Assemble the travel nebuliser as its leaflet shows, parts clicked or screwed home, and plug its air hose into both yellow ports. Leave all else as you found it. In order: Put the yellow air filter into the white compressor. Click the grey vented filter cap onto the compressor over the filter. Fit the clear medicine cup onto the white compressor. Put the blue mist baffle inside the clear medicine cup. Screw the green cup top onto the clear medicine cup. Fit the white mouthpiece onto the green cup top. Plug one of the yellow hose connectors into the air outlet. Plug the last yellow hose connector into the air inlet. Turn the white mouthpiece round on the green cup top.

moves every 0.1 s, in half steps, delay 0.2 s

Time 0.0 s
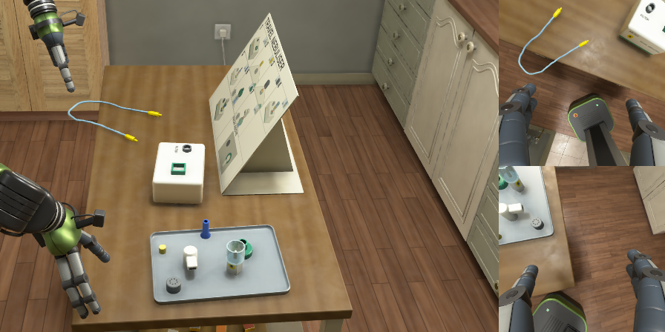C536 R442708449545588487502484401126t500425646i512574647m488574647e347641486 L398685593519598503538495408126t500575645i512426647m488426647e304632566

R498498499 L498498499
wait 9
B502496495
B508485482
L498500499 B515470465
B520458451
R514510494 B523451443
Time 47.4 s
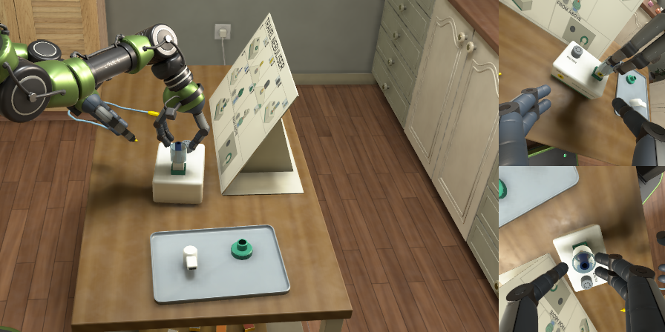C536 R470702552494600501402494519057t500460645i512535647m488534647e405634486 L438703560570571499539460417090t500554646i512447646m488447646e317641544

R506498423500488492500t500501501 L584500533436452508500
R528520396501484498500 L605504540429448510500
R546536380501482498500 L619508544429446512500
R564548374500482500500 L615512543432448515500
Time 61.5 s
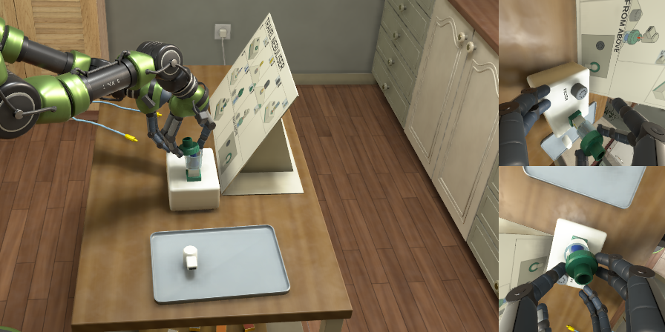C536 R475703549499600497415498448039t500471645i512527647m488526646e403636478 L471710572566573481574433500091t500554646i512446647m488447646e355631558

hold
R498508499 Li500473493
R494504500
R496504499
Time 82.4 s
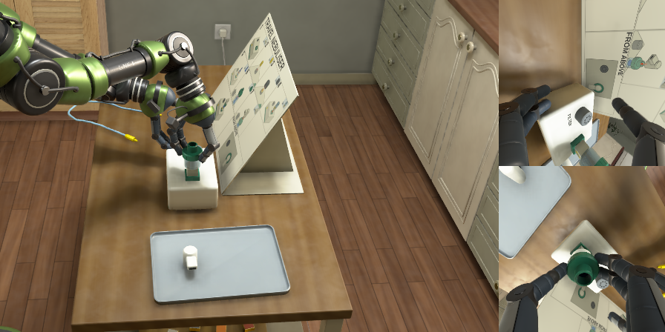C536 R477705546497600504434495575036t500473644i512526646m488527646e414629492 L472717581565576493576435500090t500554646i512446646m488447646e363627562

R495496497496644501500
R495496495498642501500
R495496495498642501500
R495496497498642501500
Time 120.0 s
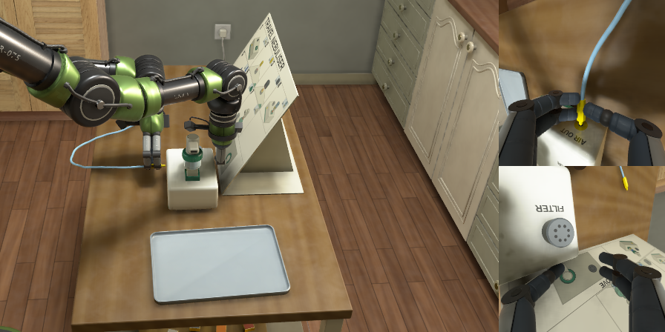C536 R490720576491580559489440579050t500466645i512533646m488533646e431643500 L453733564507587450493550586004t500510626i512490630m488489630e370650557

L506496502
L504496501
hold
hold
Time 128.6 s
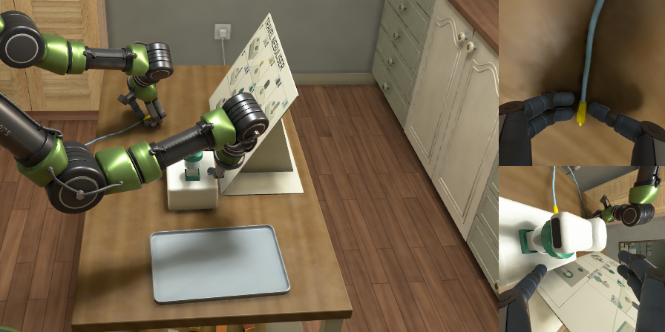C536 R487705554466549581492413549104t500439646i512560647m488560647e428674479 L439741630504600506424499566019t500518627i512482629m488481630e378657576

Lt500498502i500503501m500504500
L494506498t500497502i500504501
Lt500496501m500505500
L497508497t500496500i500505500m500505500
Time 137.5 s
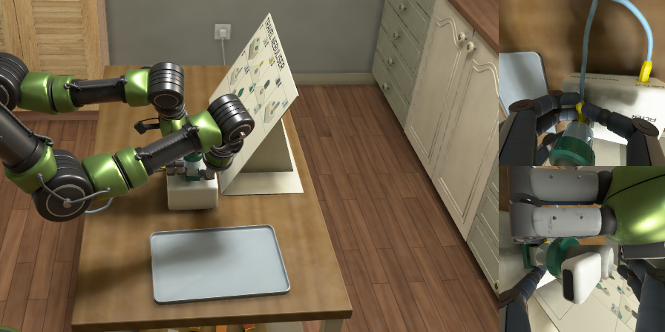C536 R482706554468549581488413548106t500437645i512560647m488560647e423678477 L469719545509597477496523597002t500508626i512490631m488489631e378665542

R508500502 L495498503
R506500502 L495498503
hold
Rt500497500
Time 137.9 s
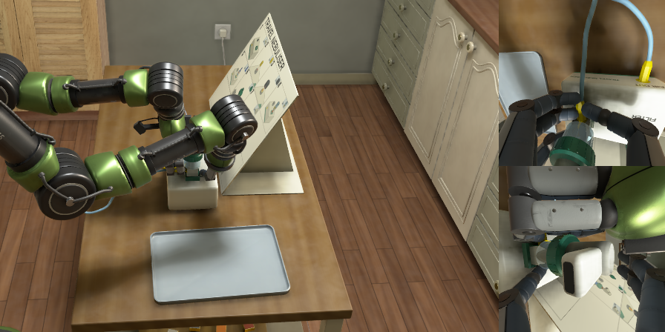C536 R483707554466549581491413549104t500439645i512560647m488560647e424677478 L469719545510597477496523597002t500508626i512490631m488489631e377666542

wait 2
L498498501
hold
Rt500496499
hold
L498498501500500500500
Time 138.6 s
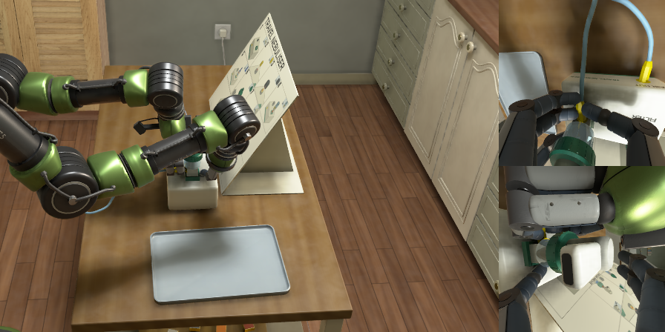C536 R483707554466549581492413549104t500439646i512560647m488560647e425676478 L469719545510597477496523597002t500508626i512490631m488489631e377666542

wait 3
Rt500503500i500495500m500495500 L495498503t500486490i500515491m500515491
Rt500511500i500488500m500488500 Lt500496499i500505498m500505498
Rt500512500i500488500m500488500 L495498505500500500500t500516508i500486505m500487505
Rt500512500i500488500m500488500 Lt500529511i500477507m500477507
Rt500512500i500488500m500488500 L495498503500498500500t500531510i500471507m500474507
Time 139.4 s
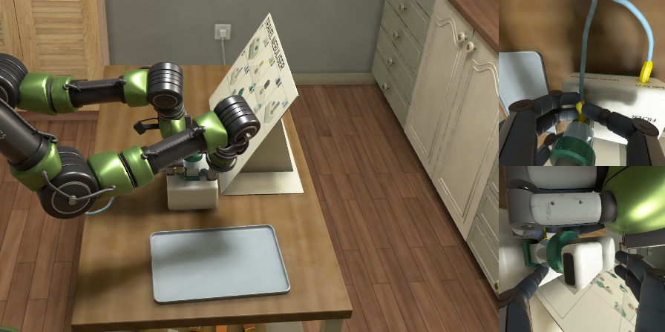C536 R483707554466549581492413549087t500447646i512551647m488551647e425676478 L469719545510597477496523597005t500510628i512488632m488488632e377666542

R498496499t500512500i500488500m500488500 Li500481504m500480504
R502492501t500512500i500489500m500489500 L498498499500496500500t500508501i500491501m500490501
R506488502t500504500i500497500m500496500
R506482502501498496500t500515497i500488498m500488498 L496500499498496501500t500501500m500499500
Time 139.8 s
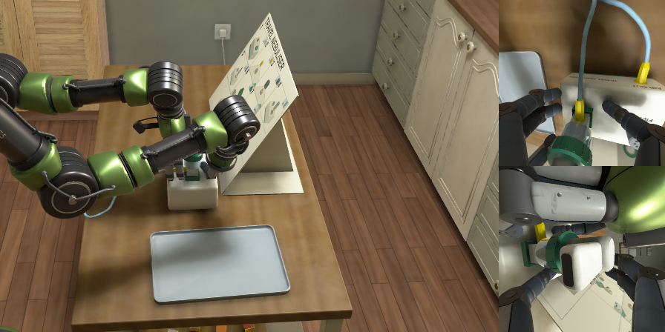C536 R483707554466549581492413549061t500460646i512538647m488538647e425676478 L469719546510597477495523597059t500539637i512462639m488463639e377666542

R502476501503494490500t500504500i500497500m500497500 L492498500
R497472497504488476500t500516497i500488498m500488498 L484492500
R491470496508480461500t500496501i500503501m500503501 L473482499500498500500
R488468491510470445500t500495501 L462462511501498498500
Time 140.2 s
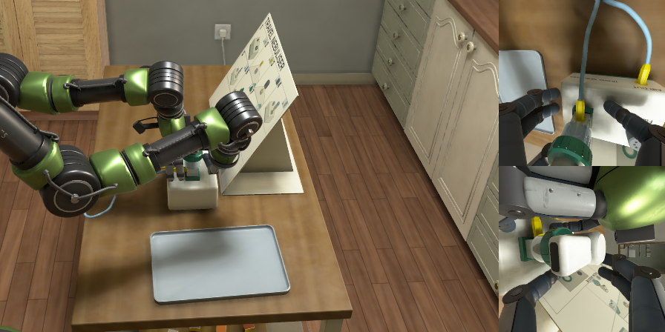C536 R485704554466549580486413548044t500470645i512531646m488531646e425676478 L468718546510597477493524597060t500539637i512462639m488462639e377666542

R485468488513464435500 L454442527502498494500
R483466485513458429500 L457428559502496484500
R482468483513456427500i500501500 L467420584503496474500
R482468483511454426500 L481420605503494466500
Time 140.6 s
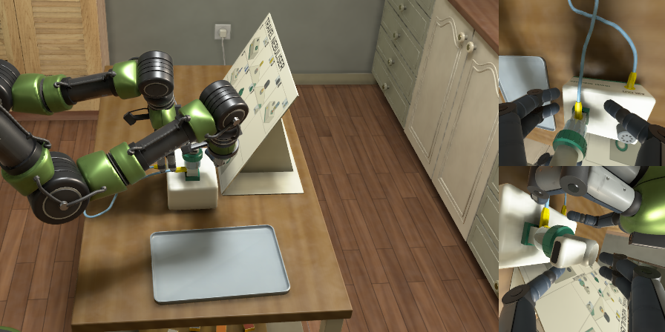C536 R483699552469555578450421536051t500466646i512534647m488533647e419680475 L462711549514597478493524597061t500539637i512462639m488462639e371671544

R482470481511454428500 L490422615501492463500
R484472481510452430500 L499426622500492467500
R484476483510450430500 L503428623501492473500
R486480484510448430500 L507430624499492479500
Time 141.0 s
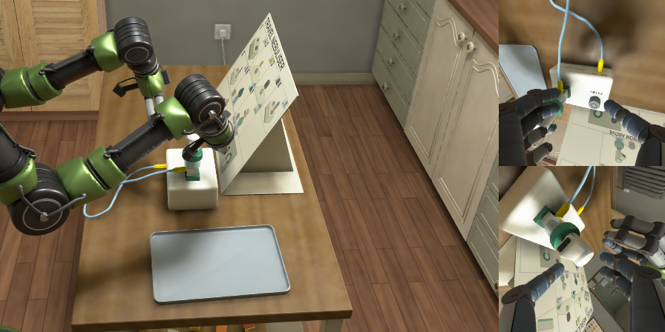C536 R480694549473562574416448513052t500465646i512534647m488534647e411683471 L461698567533592479493524597061t500539637i512462639m488462639e364675550

R487482486510450432500 L510432620497490487500
R490488489508454440500 L510438610495490495500
R491494494505460450500 L511450592493490502500
R495500497503470464500 L507464566494492507500
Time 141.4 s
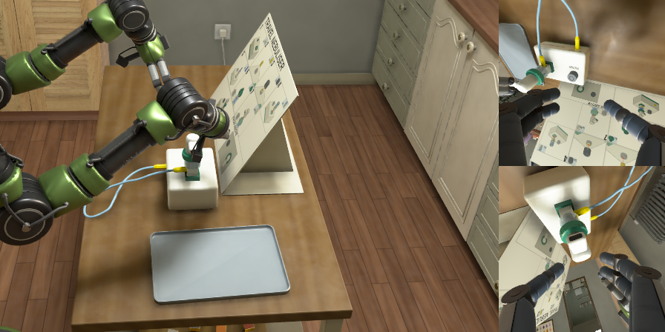C536 R479691547478569569403487482052t500465646i512534647m488534647e405686468 L463686589542589480490527596061t500539637i512462639m488462639e367672559

R497504497502480478500 L505476543496494509500
R497502497501490488500 L502486523496496507500
hold
hold
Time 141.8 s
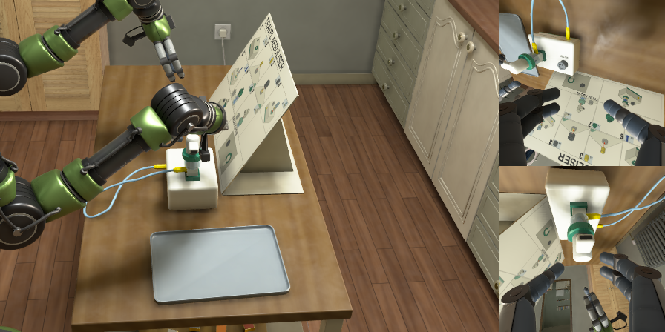C536 R478692546479571567404500471052t500465646i512534647m488534647e403686466 L464682596539590478486529595061t500539637i512462639m488462639e373667564

hold
hold
R498504499t500505500i500495500m500495500
R498510499500498500500
R498518499t500505500i500495500m500495500
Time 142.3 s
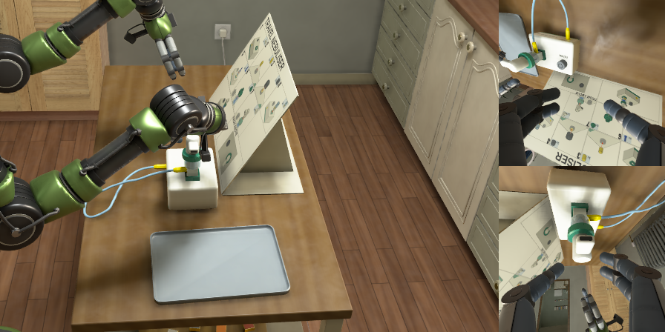C536 R478692546479571567404500471051t500466646i512534647m488533647e402686466 L464682597538590478485529594061t500539637i512462639m488462639e373666565

R499522498500496500500t500505500i500495500m500495500
R499524498500496500500t500505500i500495500m500495500
R499520498500496500500t500505500i500495500m500495500
R498514499t500505500i500495500m500495500
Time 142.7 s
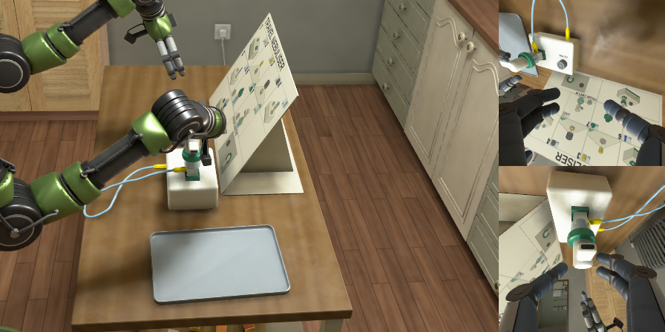C536 R478695546478571567405500469038t500472646i512527647m488527647e402686466 L464682597538590478485529594061t500539637i512462639m488462639e373666565

R498508499t500505500i500495500m500495500
Rt500505500i500495500m500495500
Rt500505500i500495500m500495500
Rt500505500i500498500m500500499
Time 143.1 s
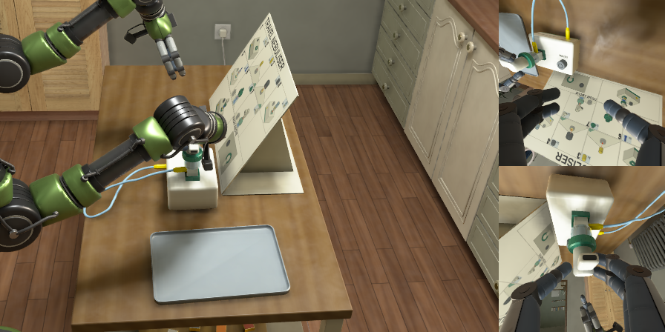C536 R478697546477571567405500468026t500479646i512522647m488522647e402687465 L464682597538590478485529594061t500539637i512462639m488462639e373666565

Rt500506498i500495499m500495499
Rt500518492i500486495m500485495
Rt500528485i500477490m500476490
Rt500530484i500474489m500474489
Rt500529484m500474489
R496500499502504501500
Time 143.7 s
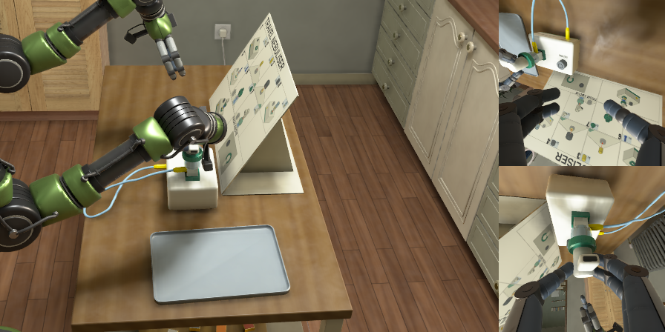C536 R478698546477571567405500468021t500482645i512520646m488520646e402687465 L464682597538590478485529594061t500539637i512462639m488462639e373666565

R496502499502516501500m500474489
R494506498500532500500
R492512498500552500500
R490516497498568499500
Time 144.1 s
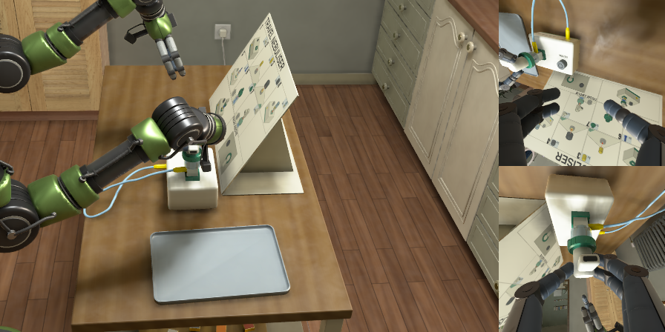C536 R478698546482570569403500475021t500482644i512520646m488521646e399687465 L464682596538590478485529594061t500539637i512462639m488462639e373666565

R488516497498580499500
R488516499498588499500
R488516499498592499500
R489514501500596500500
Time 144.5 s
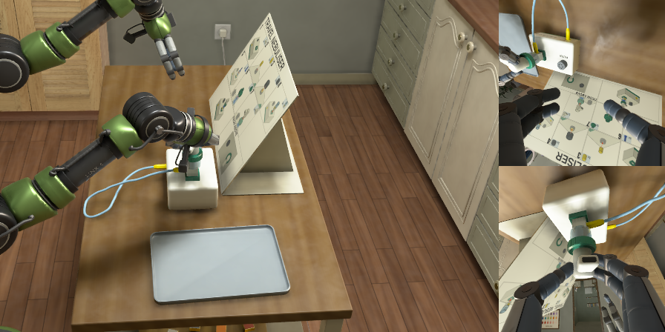C536 R478698546510571570401500515021t500482644i512519646m488520646e390688461 L464682596538590478485529594061t500539637i512462639m488462639e373666565

R489514501500596500500
R491514504498596499500
R491514504498596501500
R491514504498594501500
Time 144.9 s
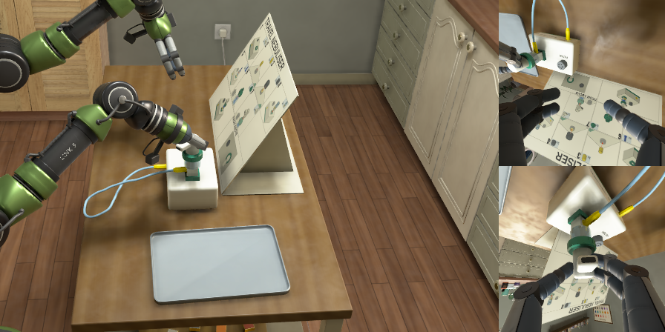C536 R477698546544570556421500562021t500482644i512519646m488520646e388688462 L464682596538590478485529594061t500539637i512462639m488462639e373666565

R493514504498590501500
R493512504498578501500
R495512503498564501500
R496512501499544502500
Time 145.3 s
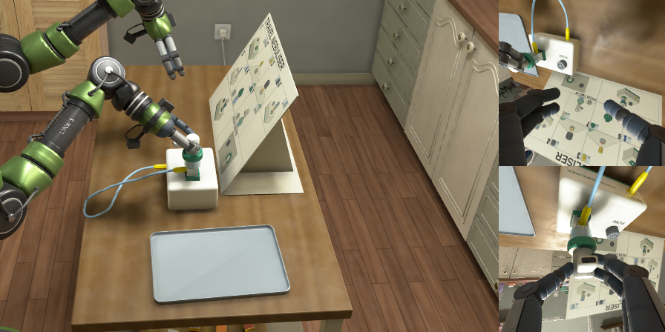C536 R476698546567570526464500593021t500482644i512519646m488520646e394686475 L464682597538590478485529594061t500539637i512462639m488462639e373666565

R498512499499526502500
hold
hold
hold
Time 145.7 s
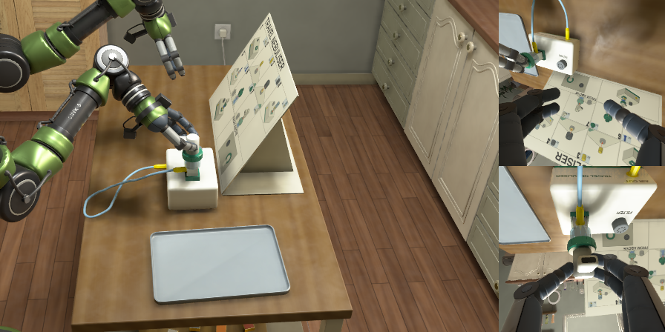C536 R476698546570570516478499598021t500482644i512519646m488520646e396685481 L464682597538590478485529594061t500539637i512462639m488462639e373666565

hold
R499514498499504504500t500516494i500487496m500487496
R496514499498506506500t500501500i500499500m500499500
Rt500499500i500501500m500501500
R498514499499506504500t500498500i500503500m500502500
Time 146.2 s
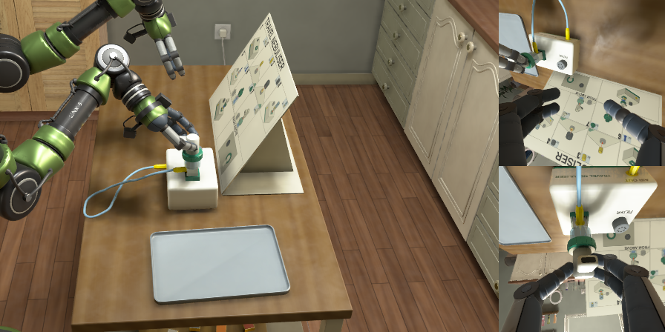C536 R476698546569571515479499598022t500481644i512520646m488521646e396684482 L464682597538590478485529594061t500539637i512462639m488462639e373666565

R500506500502504501500t500497500i500504500m500503500
R499502498502504501500t500491500i500509501m500508500
Rt500480500i500521501m500516500
R501500498502502501500t500479501i500529501m500518500
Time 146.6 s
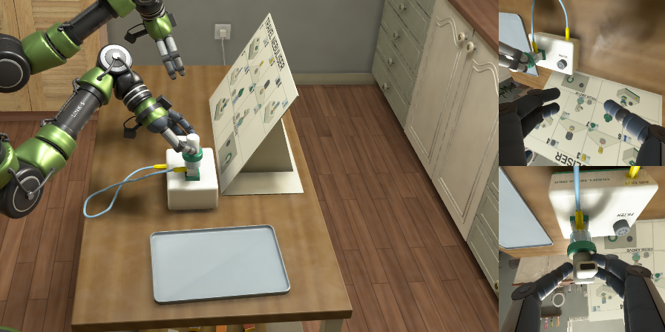C536 R476700546569571513482499598029t500477645i512522645m488525646e397684482 L464682597538590478485529594061t500539637i512462639m488462639e373666565

R508492502i500530500
R518480501500500500500i500511500
R538464498491492504500i500498500
R554448492480480507500
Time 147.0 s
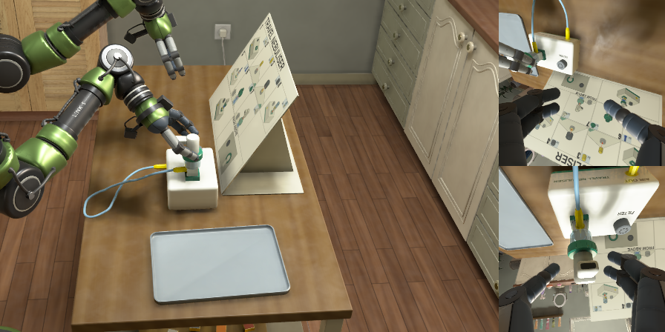C536 R478698546568572513483498598072t500456646i512550646m488542646e397684483 L464682597538590478485529594061t500539637i512462639m488462639e373666565

R560432477464466511500
R554422460453454514500i500497500
R542416443448446517500
R529414431445442519500
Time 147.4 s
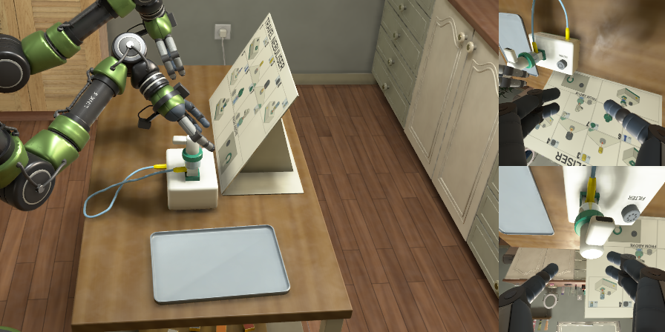C536 R486690544562578511467512594070t500456646i512544647m488542646e403682486 L464682597538590478485529594061t500539637i512462639m488462639e373666565

R520418425447438519500
R514428425449438520500
R511444435456444519500
R509460449463452515500
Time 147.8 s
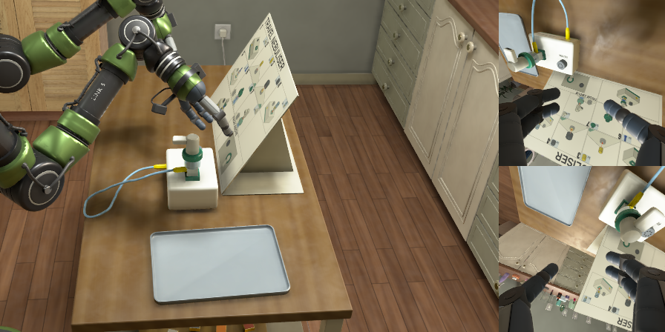C536 R491675531548588505433533566070t500456646i512543646m488542646e406681485 L464682597538590478485529594061t500539637i512462639m488462639e373666565

R507472465475466510500
R502480476486480505500
R498488485
hold
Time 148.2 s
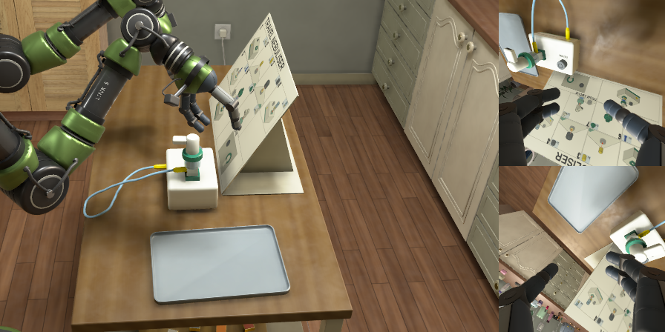C536 R492671525542591502420536548070t500456646i512543646m488542646e409681484 L464682597538590478485529594061t500539637i512462639m488462639e373666565

hold
R498498499
R498498499
hold
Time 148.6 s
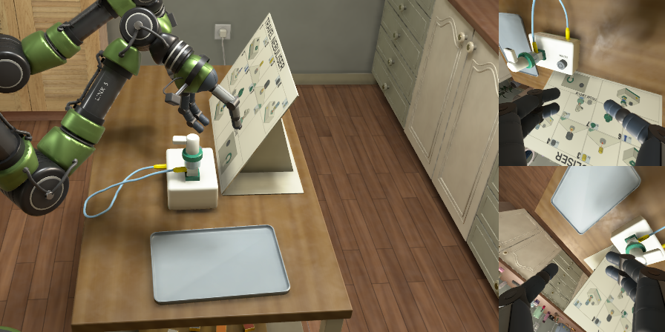C536 R492671524542591501420537547070t500456646i512543646m488542646e408681483 L464682597538590478485529594061t500539637i512462639m488462639e373666565

hold
hold
hold
hold
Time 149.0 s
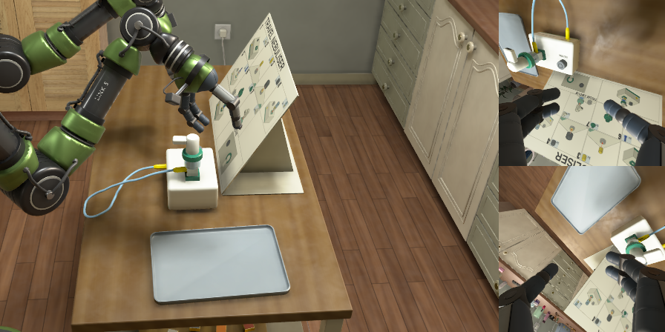C536 R492671524542591501420537547070t500456646i512543646m488542646e409681483 L464682597538590478485529594061t500539637i512462639m488462639e373666565

hold
hold
hold
hold
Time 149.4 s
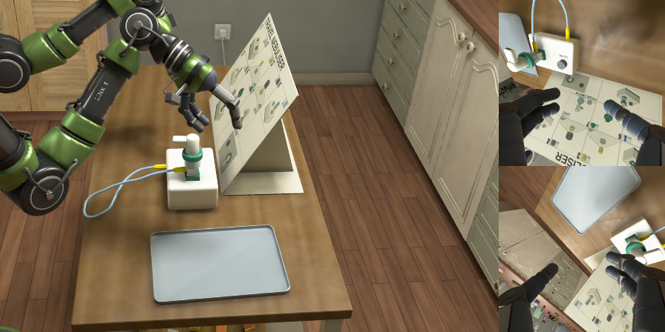C536 R492670524542591501420537547070t500456646i512543646m488542646e409681483 L464682597538590478485529594061t500539637i512462639m488462639e373666565

done
